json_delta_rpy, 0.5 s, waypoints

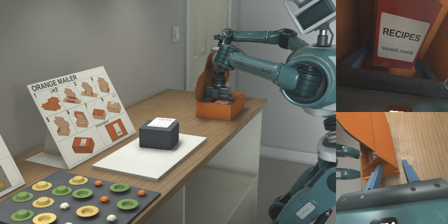R 535 -270 186, 1 70 -71, 100 -1 0, 50. L 467 -93 15, 0 0 -100, -100 2 0, 109. Base. Camera -137 1731 548, 41 -87 -27, -90 -43 0

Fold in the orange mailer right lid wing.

{"right": {"position": {"x": -1.0, "y": 43.8, "z": 0.6}, "rotation": {"roll": 0.5, "pitch": 0.2, "yaw": -0.1}, "grip": 0.46}, "left": {"position": {"x": -0.2, "y": -0.6, "z": -6.6}, "rotation": {"roll": 0.0, "pitch": -0.2, "yaw": 0.0}, "grip": 1.00}}
